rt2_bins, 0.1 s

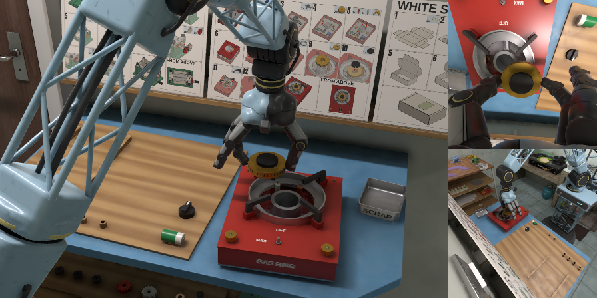R 728 -151 161, 1 0 -100, -17 99 0, 78, tips 0 -54 176, 30 99 175, 0 47 178, -30 97 175. Camera -262 -446 857, 78 31 -55, 37 -93 0

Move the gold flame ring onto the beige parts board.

0 129 150 128 128 128 128 149 128 128 128 128 128 128 128 128 128 128 128 128
